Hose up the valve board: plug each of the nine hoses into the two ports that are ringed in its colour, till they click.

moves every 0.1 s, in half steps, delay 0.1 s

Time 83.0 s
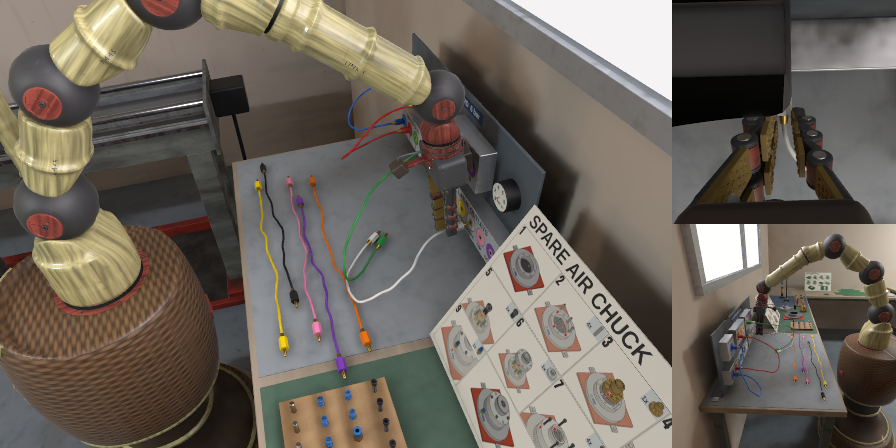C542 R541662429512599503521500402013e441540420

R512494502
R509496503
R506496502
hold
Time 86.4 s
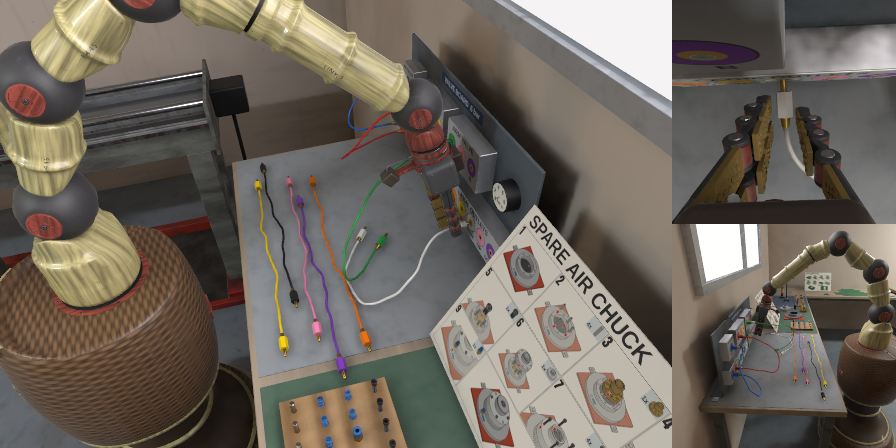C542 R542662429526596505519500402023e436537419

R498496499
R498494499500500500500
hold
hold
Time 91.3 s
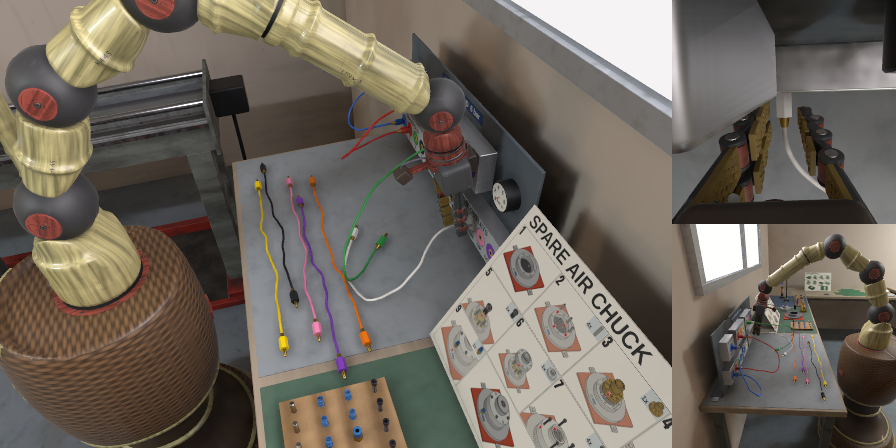C542 R545661429519598511520507402026e440540418

R471450498500490500500
R455456501500480500500
R441474505500470500500
R433498508499464502500
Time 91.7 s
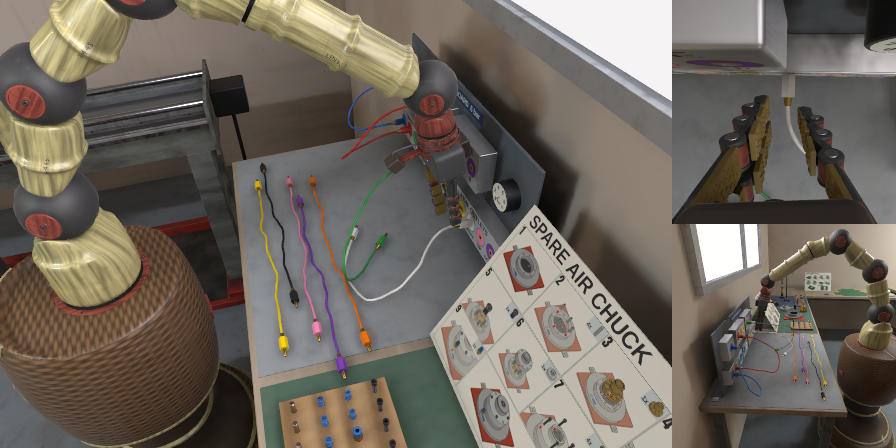C542 R539652429518597513528507404026e434534417

R433512510499462502500
R432522512499460502500
R434526513501460503500
R436530513501462504500
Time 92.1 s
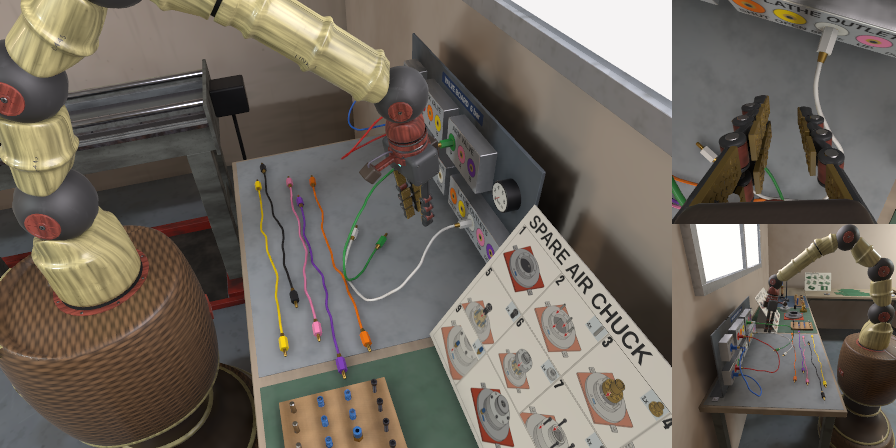C542 R525655431514598517554507416026e426531416

R438534512499462504500
R442540513499462502500
R448542514500466500500
R460542511499476502500
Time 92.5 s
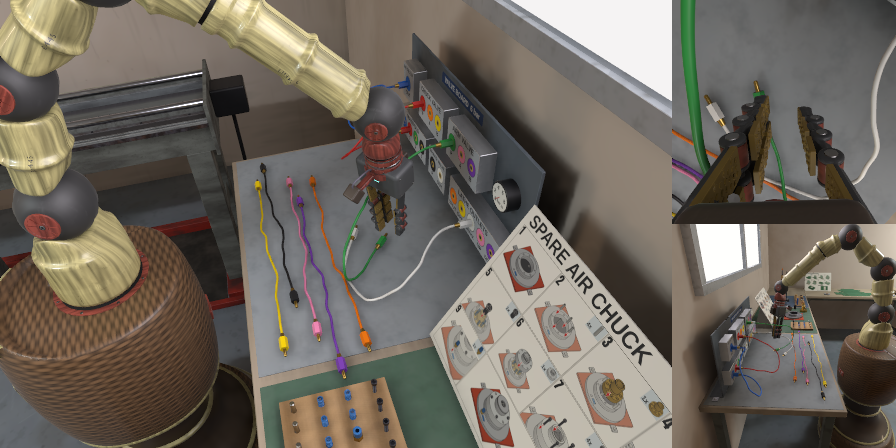C542 R512663433507598520576508435026e424530417

R476536508
R492522506500498500500
R497506503
R497498501
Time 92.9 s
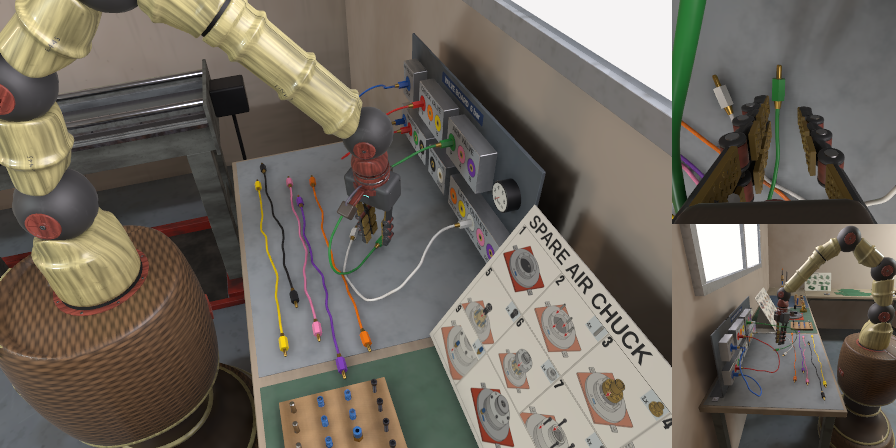C542 R506671435504598521582509444026e426533417

hold
hold
hold
hold
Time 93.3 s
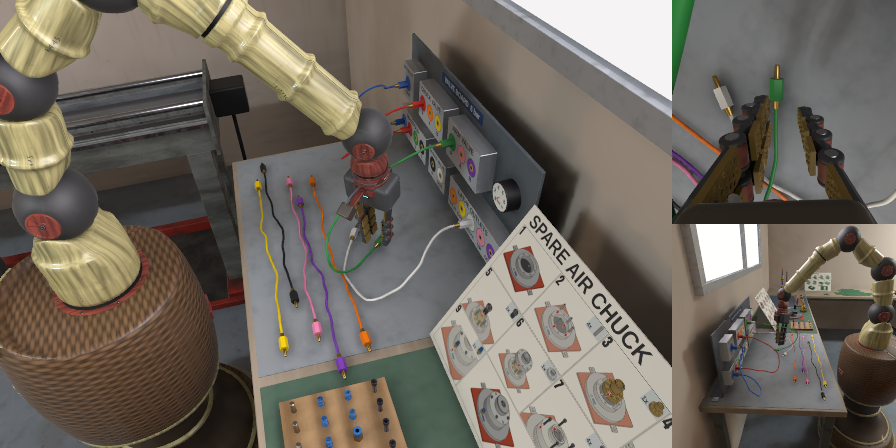C542 R506671435504598521582509444026e426533417

hold
R498496499
hold
hold
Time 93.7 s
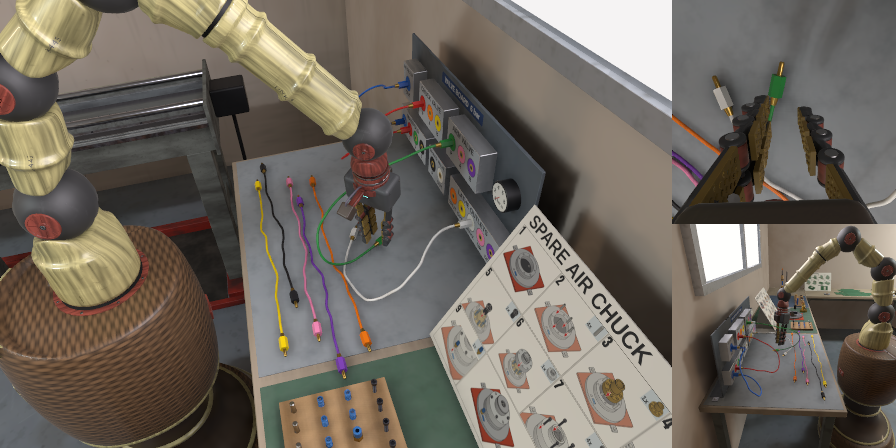C542 R506671435504598521582509443026e426533417

hold
hold
hold
R494500504502504501495
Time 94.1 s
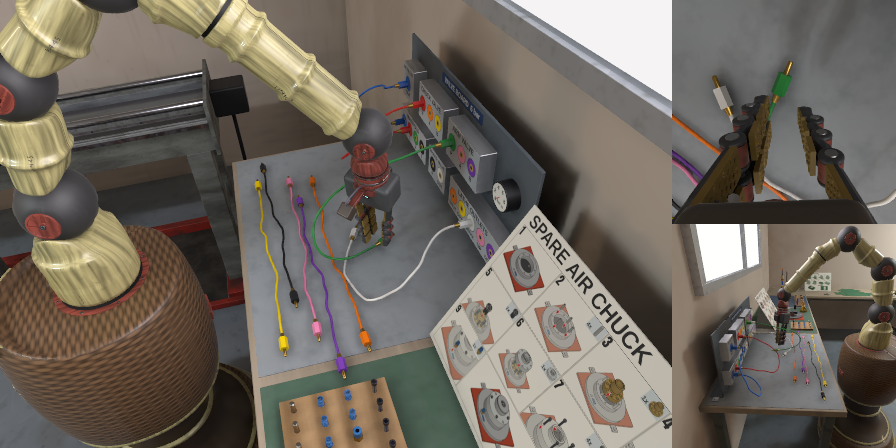C542 R506671435504598521582509443026e426533417

R493502508503510499500
R492508510503514497500
R492514512503514499500
R493526513
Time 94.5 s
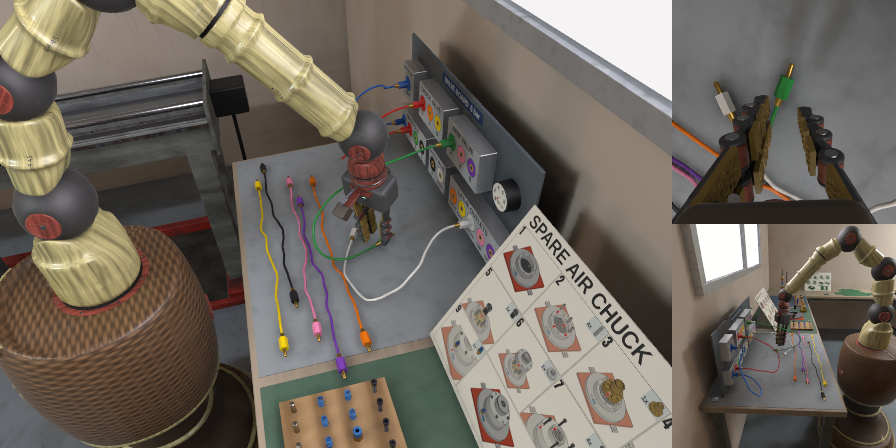C542 R506672437506597522578509439026e425532418

R500532511
R502528507501500498500
R499516502
R497504501
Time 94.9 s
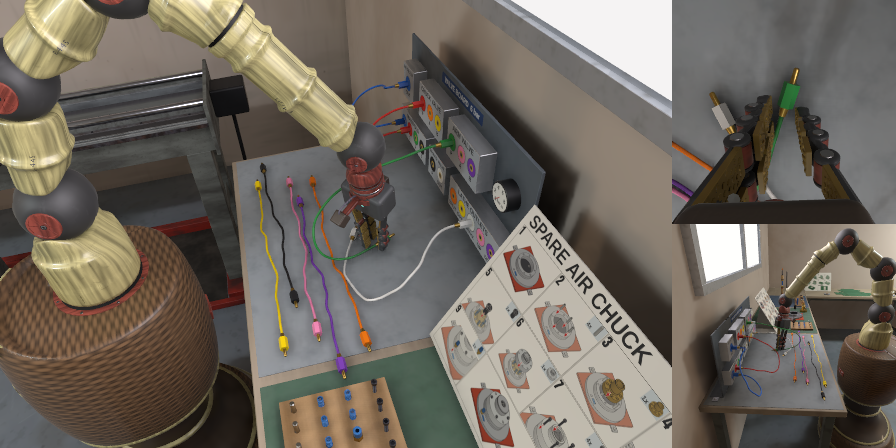C542 R505679439507597522576509436021e428535419

R498506499500500500479
hold
hold
hold
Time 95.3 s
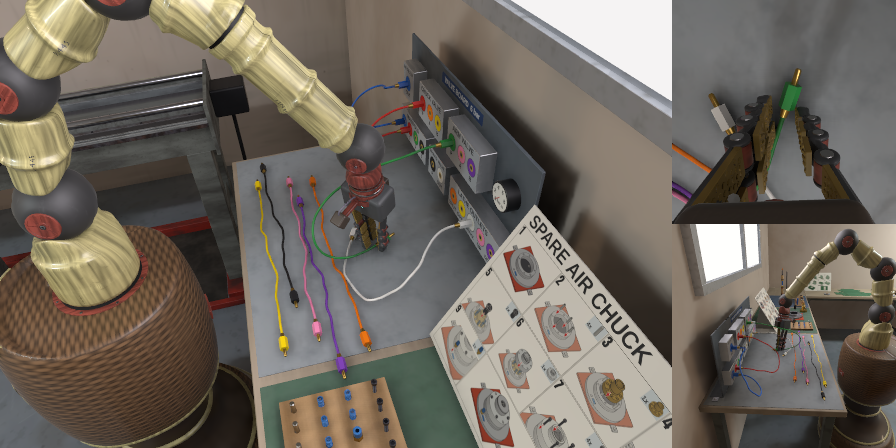C542 R505679439506597522576510436021e428536419

hold
hold
hold
hold
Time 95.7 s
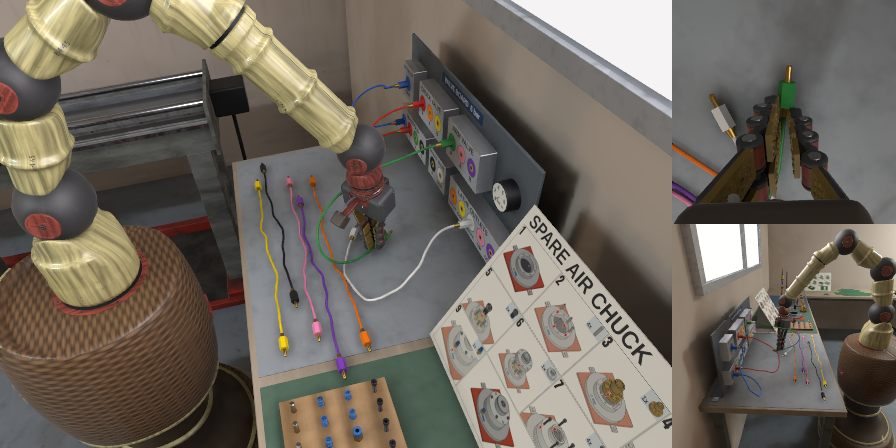C542 R505679439506597522576510436006e428536419

hold
hold
R498506499
hold
